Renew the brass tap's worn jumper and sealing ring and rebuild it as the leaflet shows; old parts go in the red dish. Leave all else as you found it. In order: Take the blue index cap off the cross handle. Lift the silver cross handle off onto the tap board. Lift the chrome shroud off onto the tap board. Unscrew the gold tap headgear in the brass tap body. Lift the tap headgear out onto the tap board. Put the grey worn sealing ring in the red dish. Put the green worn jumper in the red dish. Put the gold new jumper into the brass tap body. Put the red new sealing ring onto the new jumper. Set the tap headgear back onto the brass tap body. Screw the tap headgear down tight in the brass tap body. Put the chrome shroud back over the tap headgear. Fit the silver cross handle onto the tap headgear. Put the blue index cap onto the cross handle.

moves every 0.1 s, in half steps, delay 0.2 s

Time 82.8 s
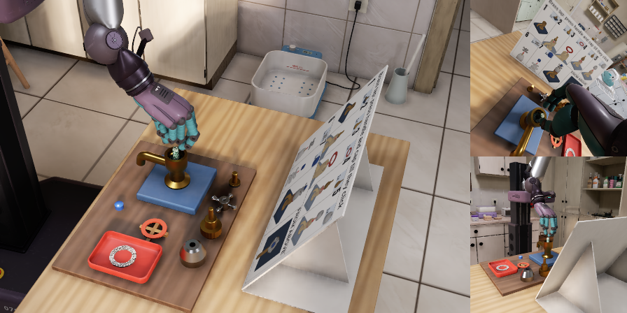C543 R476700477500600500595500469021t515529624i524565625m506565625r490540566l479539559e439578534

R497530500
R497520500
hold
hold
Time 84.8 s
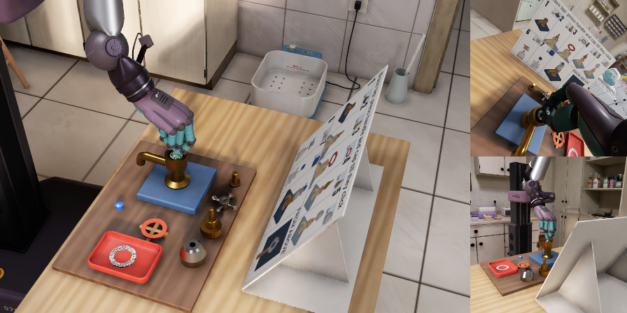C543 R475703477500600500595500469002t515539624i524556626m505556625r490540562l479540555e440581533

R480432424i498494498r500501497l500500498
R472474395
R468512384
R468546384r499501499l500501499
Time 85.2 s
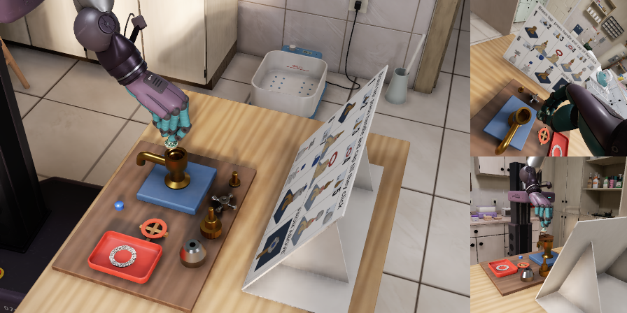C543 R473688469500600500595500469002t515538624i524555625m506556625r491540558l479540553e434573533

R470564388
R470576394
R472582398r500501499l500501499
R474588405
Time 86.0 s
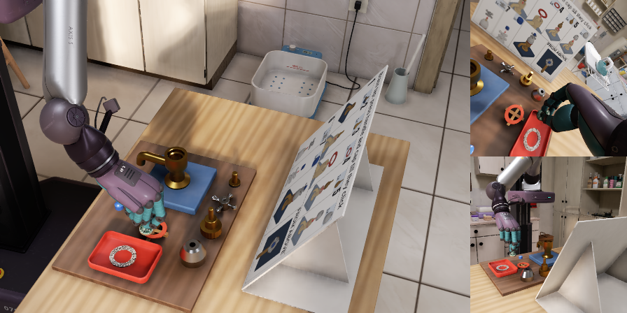C543 R464711432500600501595501469002t515538624i524555625m506556625r490542556l478542551e433601506

R497554489
R500528497
hold
R500504503
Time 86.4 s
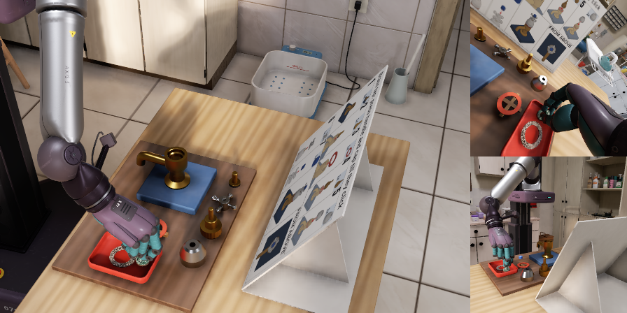C543 R463722427500600501595500469002t515538624i524555625m506556625r490542556l478542551e430615499

hold
hold
hold
Rt501508497i499495498m500496498r500501500
Rt500503499i500498499m500499499
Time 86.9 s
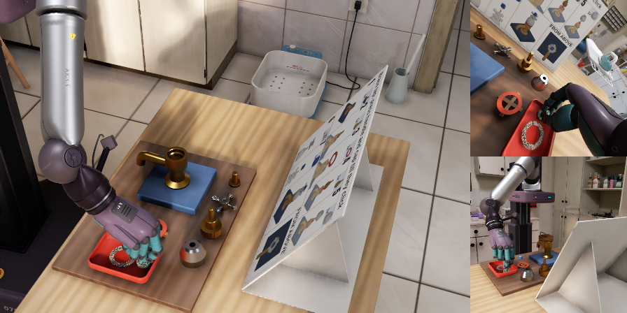C543 R463724427500600500595500469002t515538624i524555625m506556625r490542556l478542551e430616499

Rt500499500i500501500m500501500r500499500
Rt500497500i500504500m500503500r500499500
Rt500495500i500505500m500505500
Rt500492500i500508500m500508500r500499504l500499504
Rt500495500i500505500m500506500l500499503
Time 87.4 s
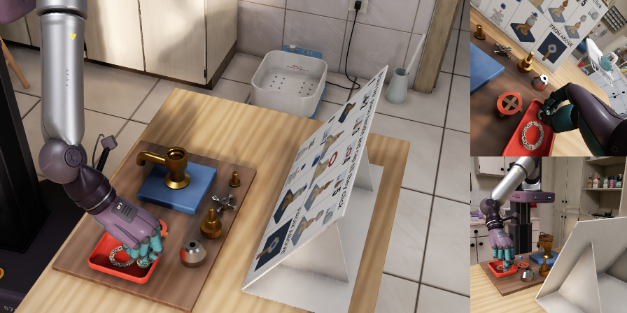C543 R463724427500600500595500469006t515536625i524557625m506558625r490542556l478542551e430616499

Rm500502500r500499507l501498505
R499496501l500500503
R499474501r500500504l500500503
R503446506t500499500i499501500m501501500l500500502
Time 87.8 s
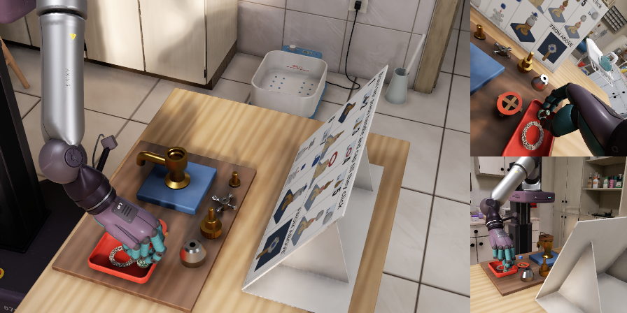C543 R463724427500600500595500469019t515530624i524564625m506565625r490541561l478540554e430616499

R519426526r500500502
R537424551i500501500l500500501
R560442577l500500501
R572466591
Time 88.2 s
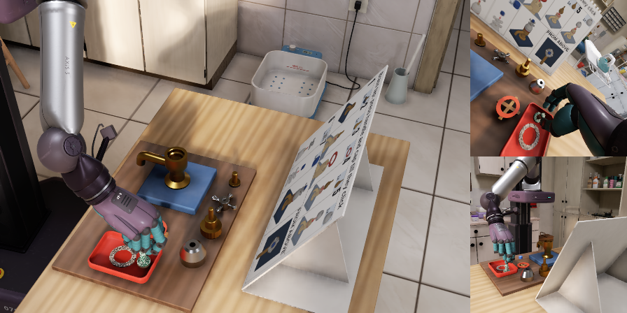C543 R464717428500600500595500469020t515529624i523564625m506565625r490540565l478540558e431610501

R578488599l501499501
R579502603
R579512603
R578518602
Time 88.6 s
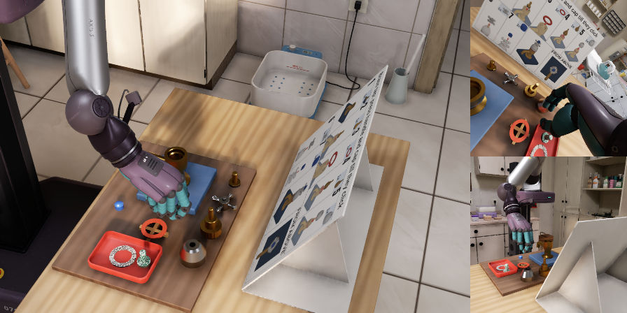C543 R475709442500600500595500469020t515529624i524565625m507565625r490540566l478540559e438599512

R579524600
R578528599
R576532597
R572534593
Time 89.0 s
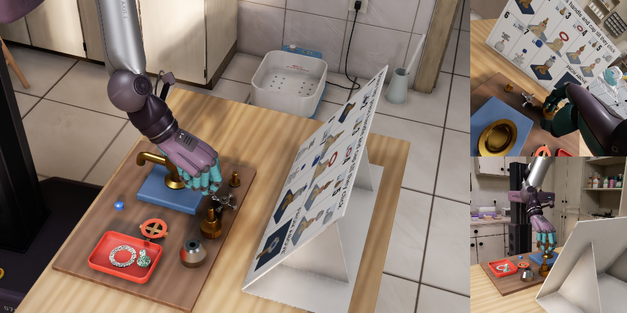C543 R489711460500600500595500469020t515529624i524565625m507565625r490540566l479539559e444596523

R561534578
R546530562
R527520536
hold
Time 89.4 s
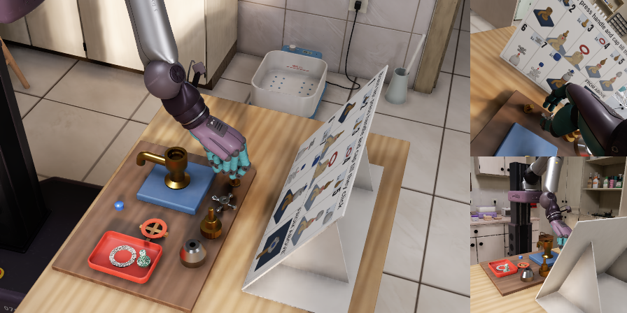C543 R502717476500600500595500469020t515529624i524565625m507565625r490540566l479539559e449598531

hold
hold
R497514497
R497524497
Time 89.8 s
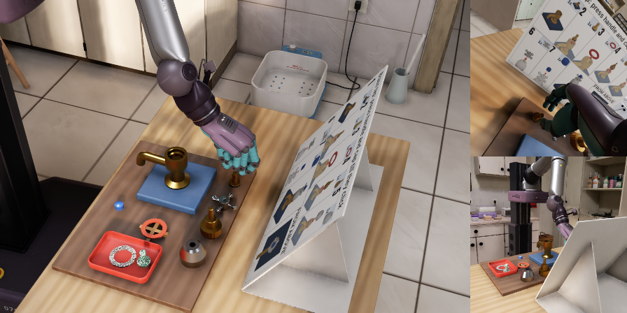C543 R506719480500600500595500469020t515529624i524565625m507565625r490540566l479539559e451600534

R497532497
R499528499
R497520500
hold
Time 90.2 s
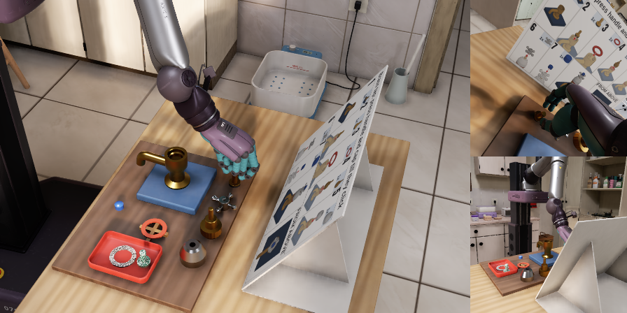C543 R505723480500600500595500469020t515529624i524565625m507565625r490540566l479539559e451602533

hold
R499502501t500505500i500495500m500496500
hold
Rt500505500i500495500m500496500
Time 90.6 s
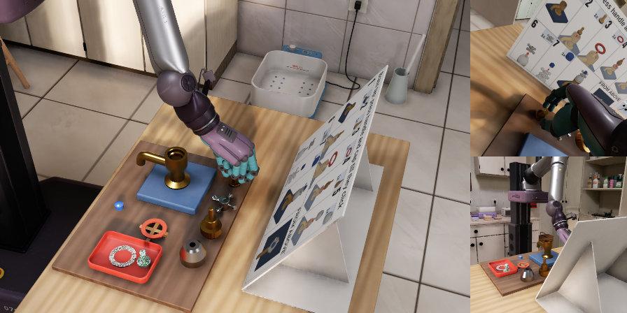C543 R505725480500600500595500469020t515529624i524565625m507565625r490540566l479539559e452604532

Rt500505500i500495500m500496500
Rt500505500i500495500m500496500
Rt500505500i500495500m500496500
Rt500500499i499500500m500496501
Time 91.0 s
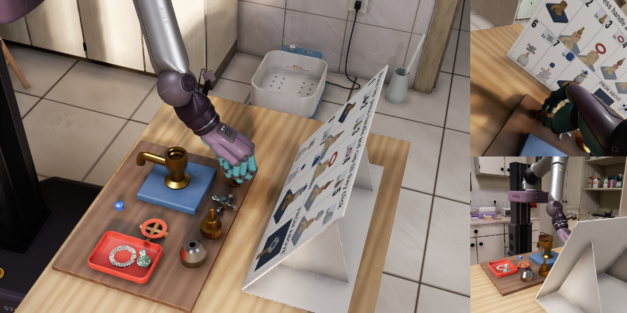C543 R505725480500600500595500469008t515535625i524558626m507559625r490540566l479539559e452604532

Rm500496500
Ri499500499m500495500
Rt501504499i500496499m499499499
Rt501509498i500494498m499498498r500500499l500500499
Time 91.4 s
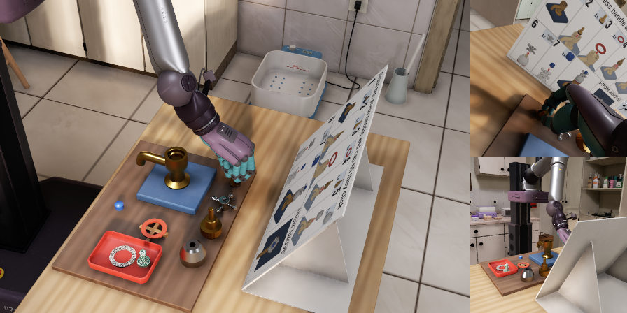C543 R505725480500600500595500469006t514535624i524558626m507555626r490540566l479539559e452604532

Rt501510498m499498498r500500497l500500497
R497498500t501507498m500499499
R497486500t502507498i498494498m500499500r500500497l501500497
R497470500t502507498i498493498r500500497l501501498
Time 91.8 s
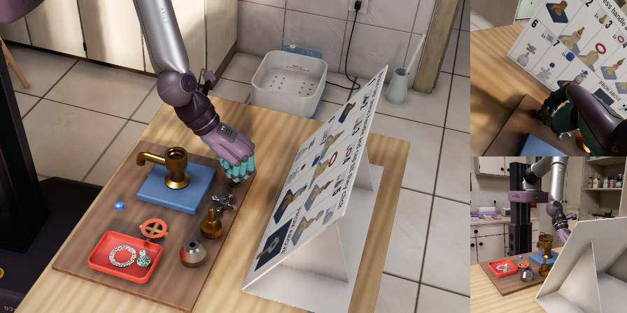C543 R505725480500600500595500469002t514538624i525557626m506553624r490540564l479539557e452604532

R494444500l501501498
R487422499r500500497l500500498
R470406497
R452402496t503507498r500500497l500501498
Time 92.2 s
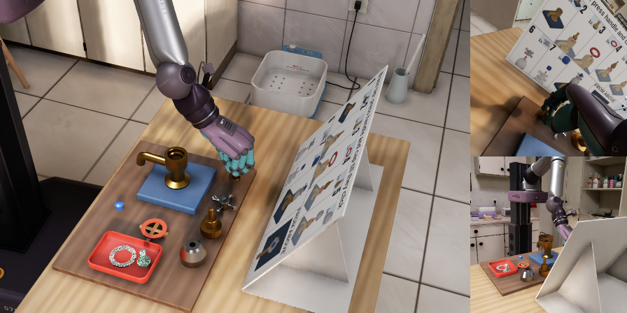C543 R505719480500600500595500469002t514538624i524557626m506553624r491540561l479540554e451601533

R428410496
R409426495t503508497i498492497m500499499r499501498
R396450491t503510497m500498499l500501499e463438501
R392470490t503511497i498491497
